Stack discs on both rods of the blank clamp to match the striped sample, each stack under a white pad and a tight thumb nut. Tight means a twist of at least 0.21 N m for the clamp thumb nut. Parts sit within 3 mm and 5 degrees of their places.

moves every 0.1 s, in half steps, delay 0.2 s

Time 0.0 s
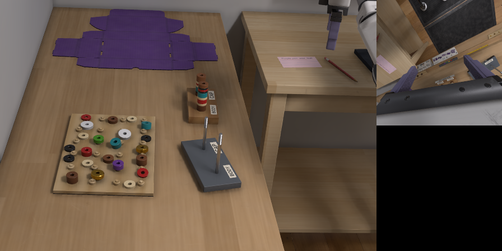C532 R592657606500600500480500402110e609640528

hold
B504501501
B514505503
B528511507
B541517510
B552521513
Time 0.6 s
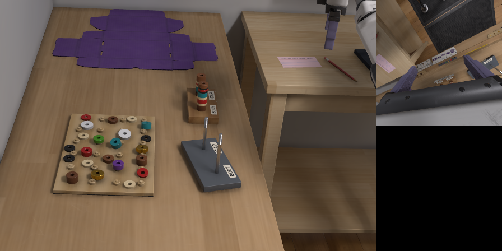C532 R587657604499600500481499402110e604640526

B558523514
B561524515
B559523514
B553521513
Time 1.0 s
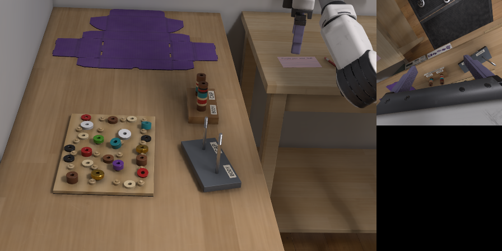C532 R562657594500600500485500401110e583640517

B544518511
B532513508
B518507505
hold
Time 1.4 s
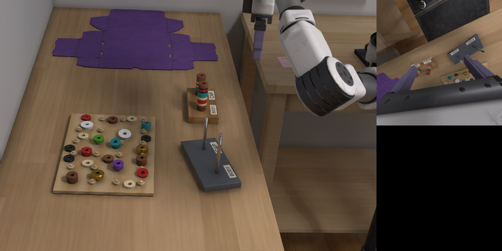C532 R542657585500600500488500401110e565640509

hold
hold
hold
hold
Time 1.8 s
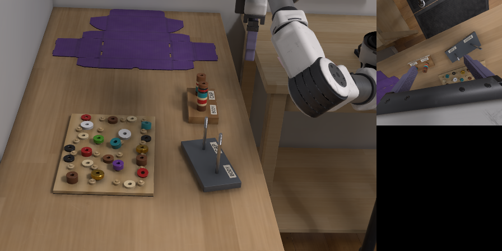C532 R541657585500600500488500401110e564640508

hold
hold
R496502500500492498460e510486498
R492502498500484498460e520476495
R486502498500472496460e530462495
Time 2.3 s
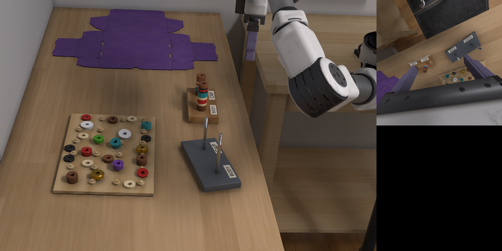C532 R541657585500600500488500401110e564640508

R482504497500466496500e526466497
R480506497500460496460
R480506497500460496460
R480504497500460494460
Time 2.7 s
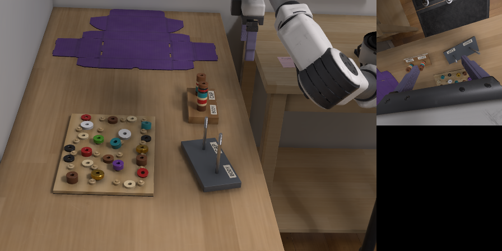C532 R538658585502600500505500400092e568634508

R478504497502460494472
R478506497502460496500
R478506497502460496500e500500500
R480504497502460496500
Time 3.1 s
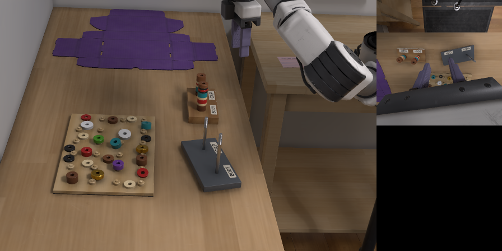C532 R534659584506600501532499405035e570631508

R480506497502460496500
R480506499502460496500
R480504499504460496500
R478504499504460496500
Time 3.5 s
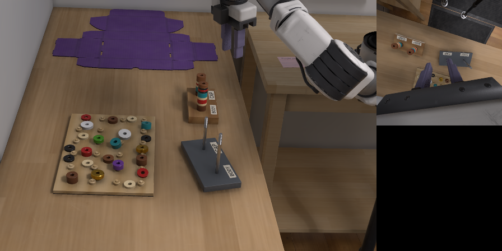C532 R530660583508600505557499418035e571631508

R478504499504460498500
R478506499504460498500
R478504499504460498500e502504496
R476506497504460496500e494514496
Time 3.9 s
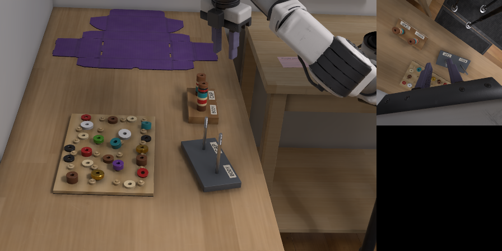C532 R525661583508599510580500439035e573628508

R476506499504460496500e486526494
R476506499504460498500e492520494
R478504499504460500500
R478504497504460500500
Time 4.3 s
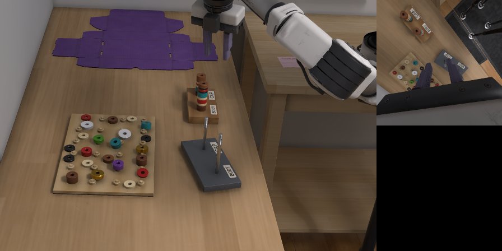C532 R520662583507599515593499464035e571632507

R478504499506460500500e502508494
R476506499506460500500e492524492
R474506499506460500500
R476504497504460500500
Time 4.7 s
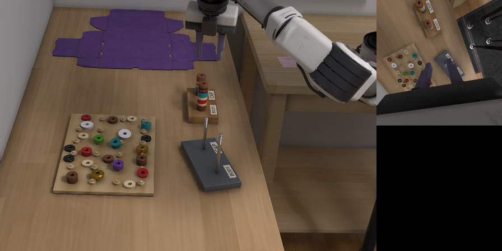C532 R517663583502598519599500488035e572632507

R478504497504460500500e500508496
R476504497506460500500e494522494
R474506497506460500500e496516494
R474504497504460502500
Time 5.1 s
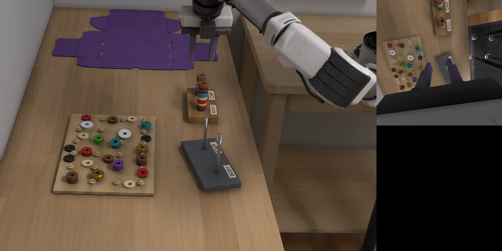C532 R512663582497597522599500516035e571634506

R476504497504460502500
R476506497504460502500e498512496
R474506497504460504500e494520496
R476506497504460504500
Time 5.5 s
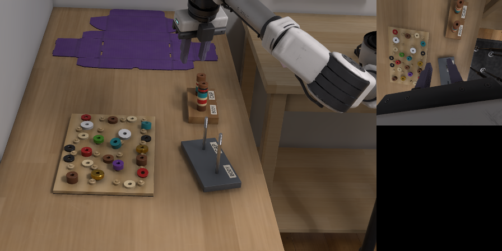C532 R506665581488596524589499545035e572636505

R476504495504460504500
R476504495504460504500e504492500
R474504497504460504500e490512500
R474504497504460504500e490510502
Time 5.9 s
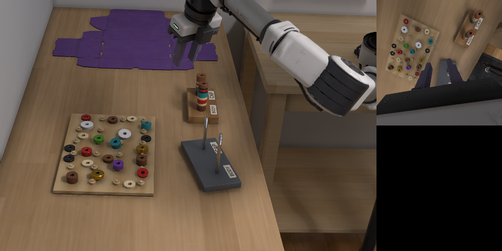C532 R501666581479595522573500568035e572636504

R476506495504460504500e496498504
R476506493502460504500e498492506
R476504493502460504500e488508506
R474504495502460504500e486508508
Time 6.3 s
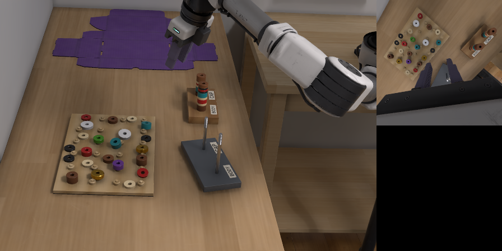C532 R496667580471594517551500586035e570637505

R476504495502460506500e492494510
R476504493500460506500e492488512
R478504493500460506500e482506511
R476506493502460504500e478508513
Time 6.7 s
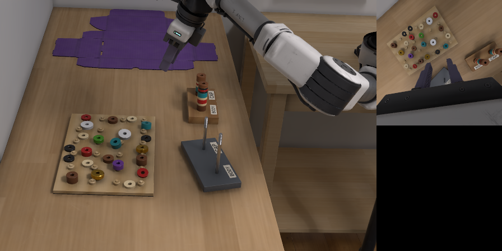C532 R492667579465593511529500596035e568637506

R476506493502460504500e483498515
R476504491500460506500e481496517
R480504493498462506500e475508517
R482504495498468504500e477508515
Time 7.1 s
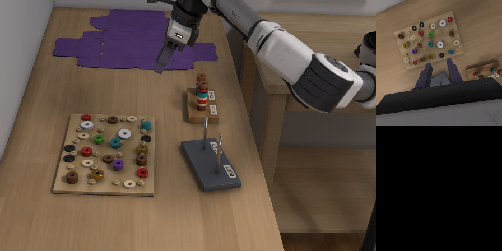C532 R487668577461592501501499600035e565637509

R488504498500478502500
R494500498500488502500
hold
hold
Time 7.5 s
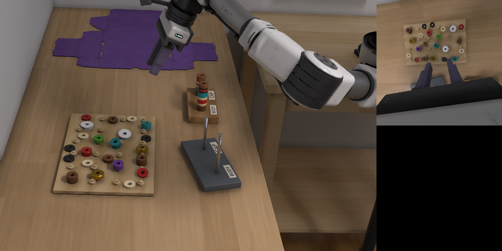C532 R484669576459591491479500598035e561638512

hold
hold
R488510488
R475522475
R459540457500498500500
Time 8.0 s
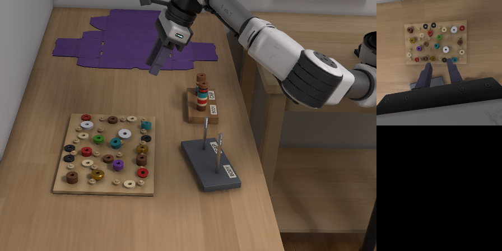C532 R483669575459590491477500597035e561638512

R448550446500496500500
R440556438500496500500
R438556436500496500500
R438556434500496500500
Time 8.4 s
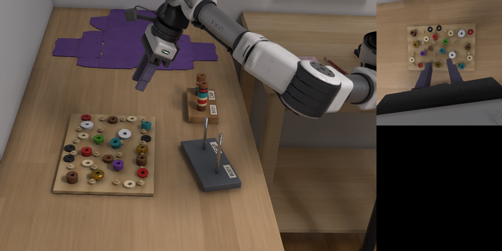C532 R475677567459591490475500597035e561642510

R438556434500496500500
R438556434500496502500
R438556436500496502500
R438556436
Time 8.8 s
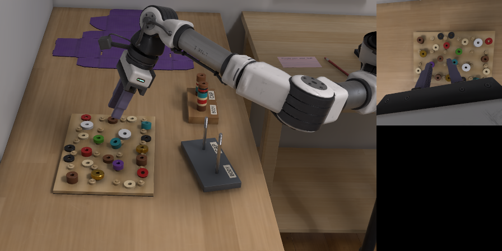C532 R461690552460591489473500596035e559651509

R438556438498496500500
R440556436
R442552442500496502500
R454542450
